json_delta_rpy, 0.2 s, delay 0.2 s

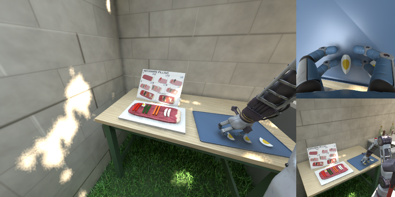R 736 -297 23, 34 -2 -94, -8 -100 -1, 34, tips 18 -26 131, 18 25 130, -18 25 131, -18 -25 131. Base. Camera 333 186 460, 89 -4 -46, -4 -100 0

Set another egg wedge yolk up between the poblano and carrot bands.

{"arm": {"position": {"x": -0.2, "y": -0.5, "z": -0.6}}}
